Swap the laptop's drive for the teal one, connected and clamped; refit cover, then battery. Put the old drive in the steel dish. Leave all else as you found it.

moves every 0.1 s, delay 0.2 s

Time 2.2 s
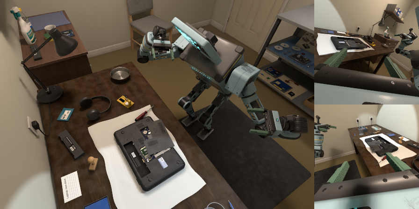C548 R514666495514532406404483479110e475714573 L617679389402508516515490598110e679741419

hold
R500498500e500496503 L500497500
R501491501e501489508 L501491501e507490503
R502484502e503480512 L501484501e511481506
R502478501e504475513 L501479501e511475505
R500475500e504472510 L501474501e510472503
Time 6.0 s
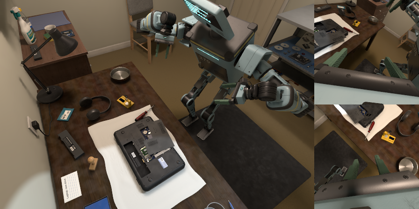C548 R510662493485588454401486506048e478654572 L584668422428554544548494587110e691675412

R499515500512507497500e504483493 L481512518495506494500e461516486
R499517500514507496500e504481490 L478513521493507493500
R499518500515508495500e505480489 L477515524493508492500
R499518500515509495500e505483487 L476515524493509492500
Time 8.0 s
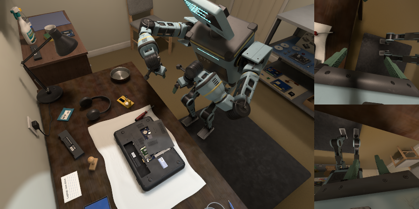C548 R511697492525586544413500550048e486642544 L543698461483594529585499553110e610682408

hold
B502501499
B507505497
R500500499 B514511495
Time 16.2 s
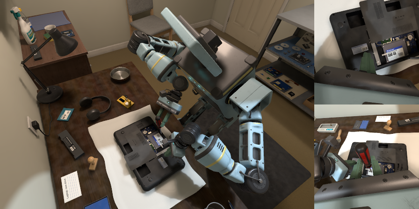C548 R508679380454565439422502562026e481624467 L519714357458591496492501600000e603689321

R509503494492500507500 L500514499
R506507495495500504500 L499511500
R503511494497500502500 L499510500
R501514494499500501500 L499512500501500499500
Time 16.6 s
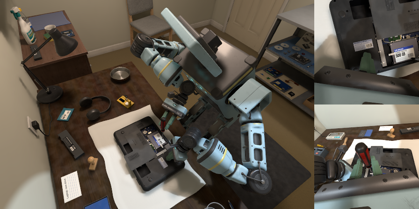C548 R513679376448551432421502562026e485624460 L520721356458590494487500599000e608692322

R500516495
R499516497e501506494
R499516499e501505495
R500510500
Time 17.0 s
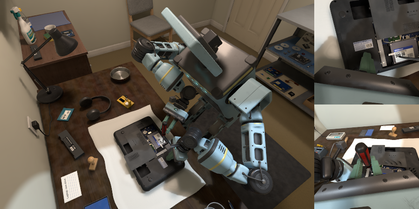C548 R514686374447549431421502562026e486628456 L520721356457590494487500599000e608692322

R499505500
hold
hold
hold
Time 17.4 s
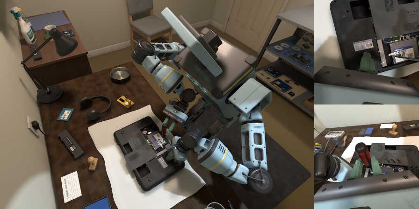C548 R514689375447549431421502562026e487630454 L520721356457590494487500599000e608692322

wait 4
R499501499
hold
R498502498
hold
L499512500
hold
hold
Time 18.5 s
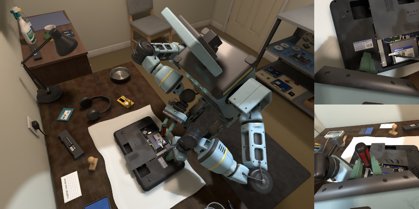C548 R513690374447550431421502562026e486630454 L520721356457590494487500599000e608692322

R500501491
R500502484501500500500
R500503489
R499504498
R498505503
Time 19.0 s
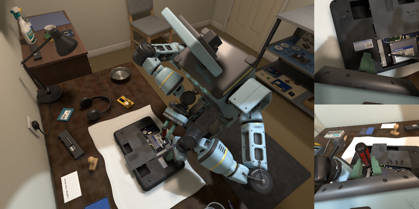C548 R514690370447550432421501562026e487631452 L520721356457590494487500599000e608692322

R498506503
R499505502
R499505502
R498505502
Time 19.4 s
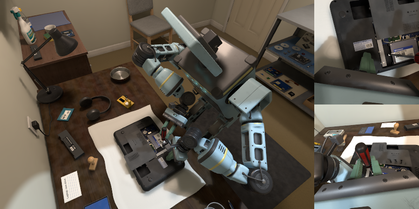C548 R513692372447550432421501562026e487632452 L520721356457590494487500599000e608692322

R498505502
R499507500
R499509498502499500500
R499510498502492499500e495501506
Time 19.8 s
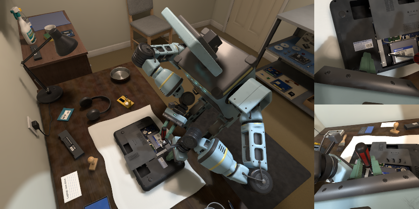C548 R513693373447549431421502562026e486633452 L520721356457590494487500599000e608692322

R499510498502486499500e487499516
R499510499502483499500e484501520
R499510499502483499500e484502521
R499510499502483499500e485502521
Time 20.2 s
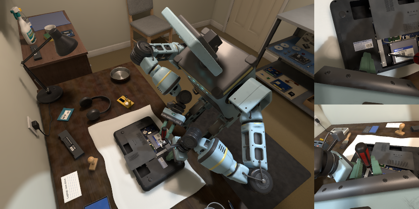C548 R513693372456549424414501551026e484632456 L520721356457590494487500599000e609692322

R500510499503482499500e486503521
R500511499503482499500e486505521
R500511500503483499500e488504520
R500511500503483499500e488509519
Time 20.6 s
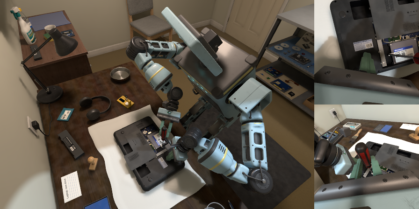C548 R513693372477548416404501527026e477632465 L520721356457590494487500599000e609692322

R500511500503483499500e487513519
R500510500503483499500e488514518
R500510500503484500500e491510515
R500510500503489500500e497504506
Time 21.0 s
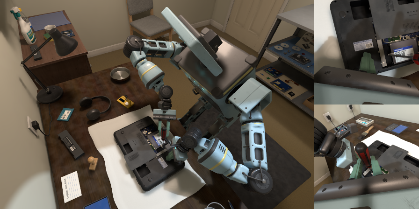C548 R514693372499548412400501502026e471635475 L520721356457590494487500599000e609692322

hold
hold
hold
R499502500e501497500
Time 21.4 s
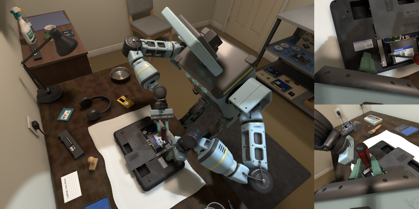C548 R514693372509548413401500489026e469638480 L520721356457590494487500599000e609692322

R499495499503501499500e501496501
R499495500503507500500
R499496501501514501500
R499498501500516500500
